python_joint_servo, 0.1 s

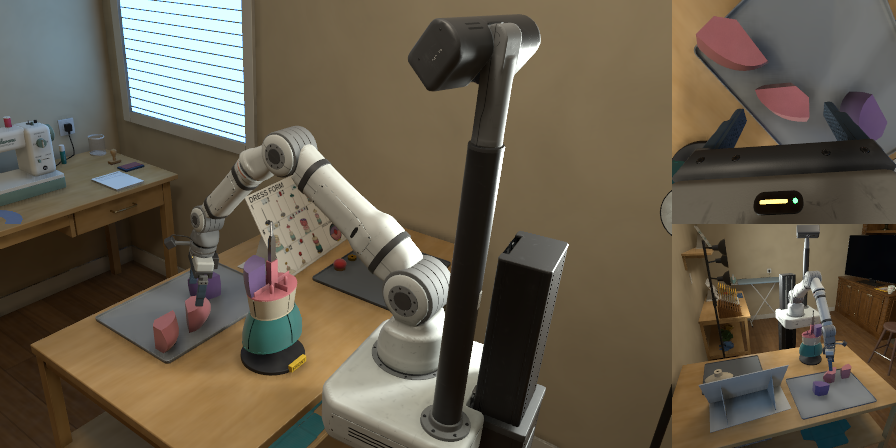R joints 6 53 84 12 35 -67, 716 -43 119, 17 10 -98, 78 -62 7, 101. Torso joints 599. Base. Camera -305 964 977, 46 -78 -42, -86 -52 4
arm.servo_j([0.105, 0.920, 1.466, 0.206, 0.607, -1.176])
arm.gripper.move(0.101)
torso.move(0.599)
base.move(0.000, 0.000, 0.000)

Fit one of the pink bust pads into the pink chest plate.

arm.servo_j([0.104, 0.928, 1.464, 0.206, 0.601, -1.174])
